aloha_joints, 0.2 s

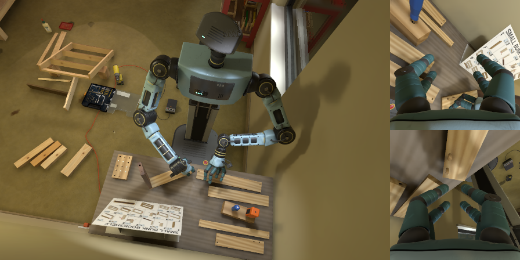R joints 34 19 -66 75 -118 77 -1, 374 -36 99, -28 25 -93, -70 -71 2, 21, tips 19 -19 131, 19 18 131, -19 18 131, -19 -18 131. L joints 39 44 -91 119 -16 -73 -132, 447 110 222, 80 -5 -60, 38 -72 58, 75, tips 19 46 131, 19 -45 131, -19 -46 131, -19 46 131. Torso joints 919. Base. Camera 726 -49 1441, -41 1 -91, -15 98 8
[0.673, 0.772, -1.581, 2.083, -0.281, -1.270, -2.301, 0.67, 0.019, 0.046, 0.131, 0.019, -0.045, 0.131, -0.019, -0.046, 0.131, -0.019, 0.046, 0.131, 0.600, 0.333, -1.147, 1.300, -2.055, 1.351, -0.009, 0.19, 0.019, -0.019, 0.131, 0.019, 0.018, 0.131, -0.019, 0.018, 0.131, -0.019, -0.018, 0.131, 0.919, 0.000, 0.000, 0.000]

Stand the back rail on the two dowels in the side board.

[0.681, 0.785, -1.511, 2.041, -0.061, -1.204, -2.272, 0.68, 0.019, 0.046, 0.131, 0.019, -0.046, 0.131, -0.019, -0.046, 0.132, -0.019, 0.046, 0.132, 0.600, 0.333, -1.147, 1.300, -2.055, 1.350, -0.009, 0.19, 0.019, -0.018, 0.131, 0.019, 0.019, 0.131, -0.019, 0.017, 0.131, -0.019, -0.017, 0.131, 0.919, 0.000, 0.000, 0.000]
